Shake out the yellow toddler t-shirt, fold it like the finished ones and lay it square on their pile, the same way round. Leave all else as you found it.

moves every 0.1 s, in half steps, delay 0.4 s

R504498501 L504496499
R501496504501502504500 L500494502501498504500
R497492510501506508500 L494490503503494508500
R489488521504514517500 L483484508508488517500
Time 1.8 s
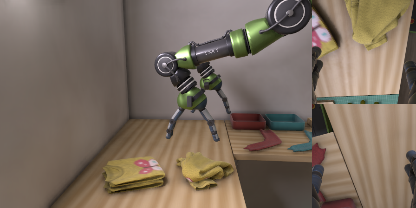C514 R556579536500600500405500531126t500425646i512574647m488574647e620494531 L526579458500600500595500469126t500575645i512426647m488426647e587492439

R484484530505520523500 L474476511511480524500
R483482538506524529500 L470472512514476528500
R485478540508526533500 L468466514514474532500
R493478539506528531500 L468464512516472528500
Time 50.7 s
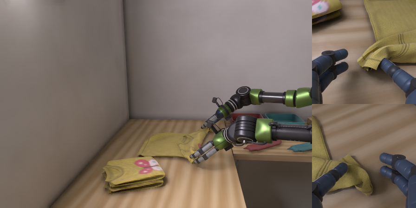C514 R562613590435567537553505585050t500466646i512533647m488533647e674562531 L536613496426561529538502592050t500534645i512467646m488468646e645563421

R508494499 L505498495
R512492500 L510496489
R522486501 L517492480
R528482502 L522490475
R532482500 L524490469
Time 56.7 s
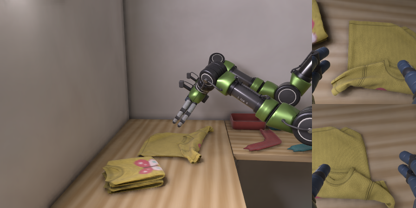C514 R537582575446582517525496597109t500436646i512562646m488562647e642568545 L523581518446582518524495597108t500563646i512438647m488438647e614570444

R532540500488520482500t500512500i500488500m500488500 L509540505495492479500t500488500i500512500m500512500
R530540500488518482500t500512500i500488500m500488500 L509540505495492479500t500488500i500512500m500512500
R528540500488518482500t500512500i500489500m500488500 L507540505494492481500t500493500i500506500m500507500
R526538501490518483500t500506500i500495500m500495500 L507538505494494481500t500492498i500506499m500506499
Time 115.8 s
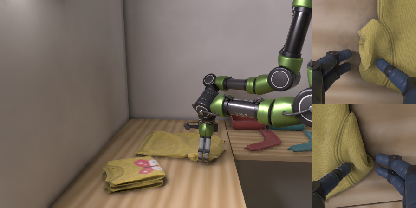C514 R560616576492600502523500597038t500472646i512527647m488526647e631547532 L543616500493600501523500597038t500528645i512473646m488473647e603549421

Rt500506500i500495500m500494500 Lt500495500i500505500m500505500
Rt500506500i500495500m500494500 Lt500495500i500505500m500505500
Rt500506500i500495500m500494500 Lt500495500i500505500m500505500
Rt500506500i500495500m500494500 L500498498t500495500i500505500m500505500
Rt500506500i500495500m500494500 Lt500495500i500505500m500505500
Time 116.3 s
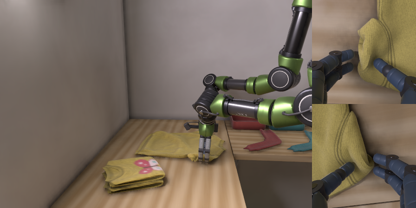C514 R560616576492600502523500597028t500477646i512523647m488521647e631547532 L543616500493600501523500597029t500524645i512477646m488477647e603549421

Rt500506500i500495500m500494500 Lt500495500i500505500m500505500
Rt500506500i500495500m500494500 Lt500495500i500505500m500506500
Rt500506500i500495500m500494500 Lt500495500i500505500m500506500
Rt500506500i500495500m500494500 Lt500495500i500505500m500506500
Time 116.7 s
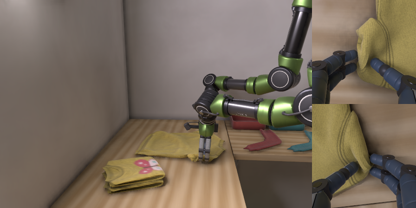C514 R560616576492600502523500597014t500485646i512517647m488514647e631547532 L543616501493600501523500597017t500517646i512483647m488483647e603549421

Rt500506500i500495500m500494500 Lt500494500i500505500m500506500
Rt500507499i500494500m500493499 Lt500494500i500505500m500506500
Ri500494500 Lt500494500i500505500m500506500
Rt500503498i500493499 Lt500493499i500506500m500507499
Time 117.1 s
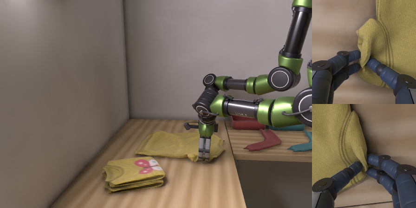C514 R560616576492600502523500597003t500490646i512512647m488509647e631547532 L543616501493600501523500597007t500513646i512488647m488488647e603549421

Ri500492498m500496498 Lt500497498i500506499m500508498
Rt500510496i500493497m500492497 Lt500495498i500505499m500505498
Rt500522489i500485492m500484492 Lt500484493i500510495m500513494
Rt500531481i500478487m500477487 Lt500473485i500518490m500520489
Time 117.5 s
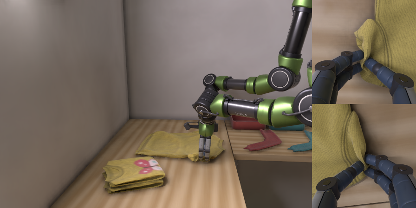C514 R560616576492600502523500597000t500492647i512509648m488506648e631547532 L543616501493600501523500597000t500509647i512492647m488492648e603549421

Rt500533478i500475486m500474485 Lt500466478i500524485m500527484
Ri500475486 Li500524486
hold
hold
L502500500
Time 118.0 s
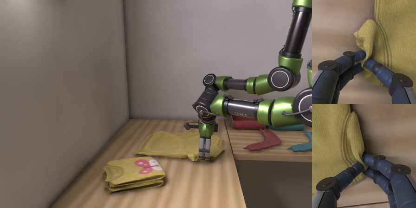C514 R560616576492600502523500597000t500494646i512506647m488504647e631547532 L543616501493600501523500597000t500508646i512495647m488495648e603549421

R501498496
hold
L502498500
hold
R501500496 L502498500
L502500500
hold
R501498496 L502500500
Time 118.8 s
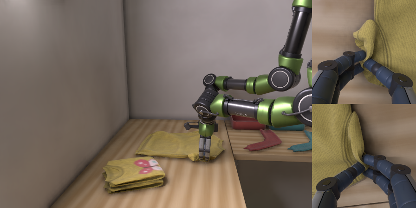C514 R560616576492600502523500597000t500494646i512506647m488504647e631548532 L543616501493600501523500597000t500507646i512495647m488495648e603549421

hold
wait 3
L500498500
hold
hold
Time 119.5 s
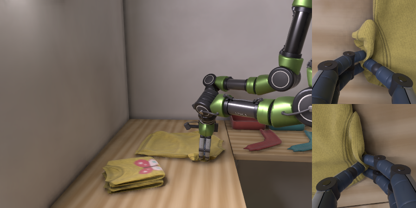C514 R560616575492600502523500597000t500494646i512506647m488504647e631548532 L544616501493600501523500597000t500507646i512495647m488495648e603549421

hold
R502494498500500502500 L502494500502500502500
R501486496501500506500 L502488500501500504500
R501478496503502508500 L502478500501500506500
R501470494504502513500 L504470501503500510500
R501464494504502515500 L504464501503500510500
R501462494504502515500 L504462503504500513500
R501462494504502515500 L501462504502498512500
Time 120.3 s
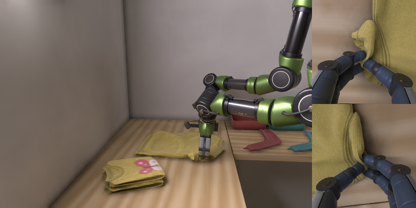C514 R560615575490599502523500597000t500494646i512506647m488504647e631548532 L543615502492600502523500597000t500507646i512495647m488495648e603549421

R499462496504502517500 L502462502502500512500
R499462494504502517500 L501462504502500512500
R501462494504502517500 L502462502504500513500
R501462494504502515500 L502462502504500513500
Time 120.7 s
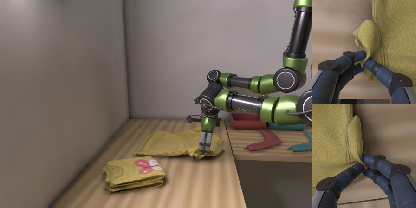C514 R560610574483598505524499597000t500494646i512506647m488504647e635548529 L544609502486599503523500597000t500507646i512495647m488495648e605549419

R501464494504502515500 L502464502502500512500
R501468496504502513500 L504468503503500510500
R501474496503502510500 L502474502503500508500
L502484500
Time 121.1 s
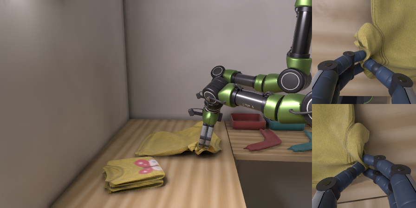C514 R559604574474596507525500597000t500494646i512506647m488504647e638549526 L544604503480598505523500597000t500507646i512495647m488495648e607549418

R500490498501500504500
L502496498500500502500
hold
hold
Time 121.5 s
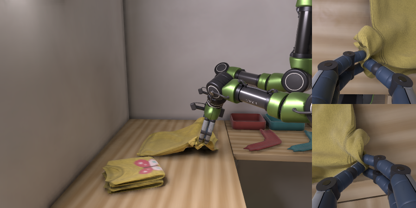C514 R559599573468594509526500597000t500494646i512506647m488504647e641549523 L544599504474596506523500597000t500507646i512495647m488495648e608549416

hold
hold
hold
hold
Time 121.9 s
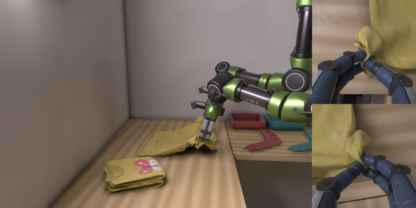C514 R559598573467594509526500597000t500494646i512506647m488504647e641549522 L544598504473596506523500597000t500507646i512495647m488495648e608549415

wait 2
R503502504 L499502494
R505508509498500498500 L499508490500500498500
R506514515499500496500 L498514484499500496500
R508518517499498494500 L497520479499500494500
R508520515499498492500 L497522479499500494500
R506522513497498492500 L496522481499500494500
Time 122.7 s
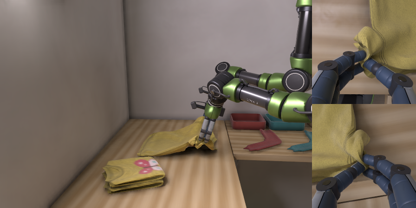C514 R559599573467594509526500597000t500494646i512506647m488504647e641549522 L543599503473596506523500597000t500507646i512495647m488495648e608549415

R505522509497498492500 L498522486499500494500
R503520506499498492500 L499522490499500494500
R504520503499498492500 L501522496499500494500
R503520496499500492500 L502520502499500494500
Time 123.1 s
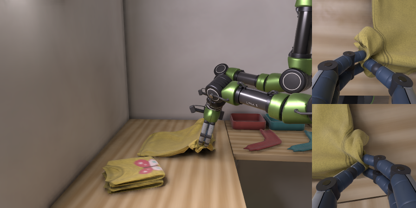C514 R560602576470595508525500597000t500494646i512506647m488504647e639549524 L543602501476597505523500597000t500507646i512495647m488495648e609549415

R499520490499500494500 L503520508499500494500
R496520483499500494500 L504518515499500494500
R495520479499500494500 L506518519499500494500
R495518477499500494500 L505518521499500494500
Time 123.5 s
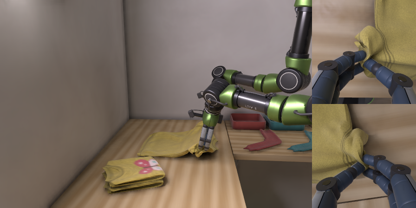C514 R561605577475597507524500597000t500494646i512506647m488504647e637549527 L543605499480598505523500597000t500507646i512495647m488495648e608549415

R495516475499500494500 L505518523499500494500
R495516475499500494500 L505516523499500496500
R495516475499500494500 L507516521499500496500
R495516475499500496500 L507516521
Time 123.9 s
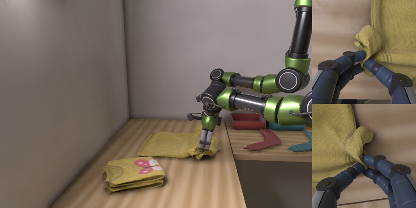C514 R560609575478597506524500597000t500494646i512506647m488504647e637549527 L543609502483599504523500597000t500507646i512495647m488495648e606549418

R493514475499500496500 L507514521501500496500
R493514475499500496500 L507514521
R495510477499500496500 L508512519501500496500
R496508481 L506508517
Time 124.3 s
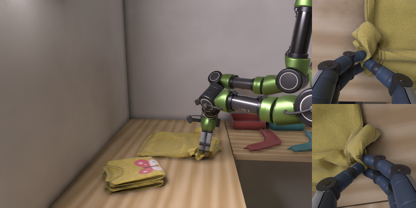C514 R559612571482598505524499597000t500494646i512506647m488504647e636549527 L544612506486599503523500597000t500507646i512495647m488495648e603549421

R500504488498500498500
hold
hold
hold
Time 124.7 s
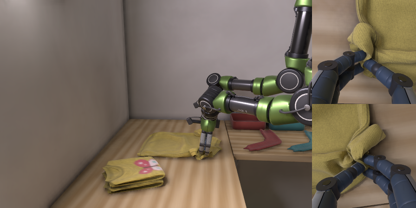C514 R558614567484599504524499597000t500494646i512506647m488504647e636549526 L545614509488599503523500597000t500507646i512495647m488495648e602548424

Rt500531480i500476487m500476486 Lt500469480i500523487
Rt500520487i500486491m500486491 Lt500479487i500513492m500515491
Rt500498496i500504497m500506497 Lt500501496i500495498m500496497
Rt500482499i500517499m500518499 Lt500517499i500482500m500482499
Rt500478500i500519500m500522500 Lt500520500i500479501m500480500
Rt500479501i500518501m500520501 Lt500520501i500481501m500481500
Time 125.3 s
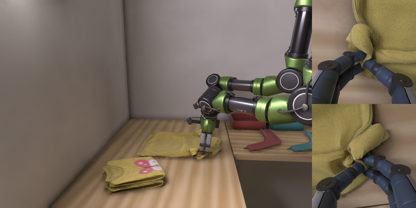C514 R558614567485599504524500597000t500494646i512506647m488504647e636549526 L545614510488599503523500597000t500507646i512495647m488495648e601548424

Rt500491501i500508501m500510501 Lt500508500i500491500m500491500
Rt500498501m500502501 Lt500502500i500498500m500498500
hold
Rt500501500i500499500m500499500 Lt500494499i500506499m500505499
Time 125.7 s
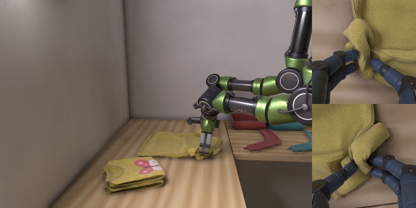C514 R558614567485599504524500597025t500478645i512521646m488520646e636549526 L545614510488599503523500597026t500522645i512479647m488479647e601548424

Rt500501500 Lt500488497i500510498m500509498
Lt500487496i500511497m500510497
Lt500492498i500507499m500507499
Lt500509503i500493502m500494502
hold
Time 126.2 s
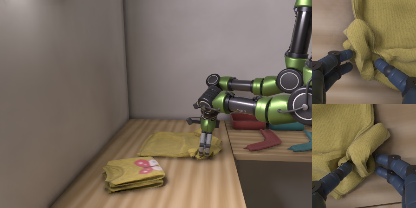C514 R558614567485599504524500597035t500473646i512526647m488525647e636549526 L545614510488599503523500597031t500524645i512476646m488476646e601548424

Lm500492502
hold
hold
hold
